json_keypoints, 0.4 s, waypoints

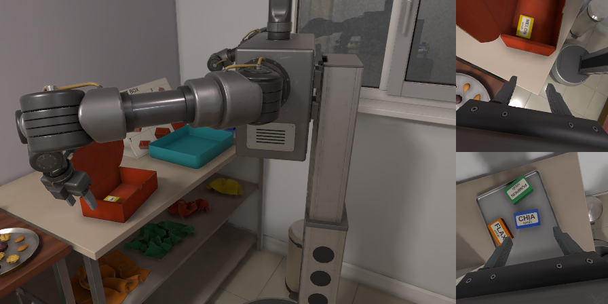R 354 -714 95, -11 -33 -94, -95 31 0, 84. L 548 250 130, -2 -41 -91, -100 6 -1, 60. Base. Camera -33 982 649, 20 -89 -40, -98 -22 -1
{"right": {"points": [367.0, -674.3, 207.9, 403.2, -729.7, 95.1, 304.6, -697.4, 95.3]}, "left": {"points": [550.6, 298.2, 239.9, 508.6, 252.1, 129.9, 588.4, 247.0, 130.6]}, "base": [0.0, 0.0, 0.000]}

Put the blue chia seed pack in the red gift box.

{"right": {"points": [368.5, -714.9, 170.0, 401.6, -773.1, 57.7, 304.5, -736.4, 58.1]}, "left": {"points": [551.0, 298.6, 239.4, 509.0, 252.5, 129.4, 588.8, 247.4, 130.1]}, "base": [-0.2, 0.0, 0.000]}
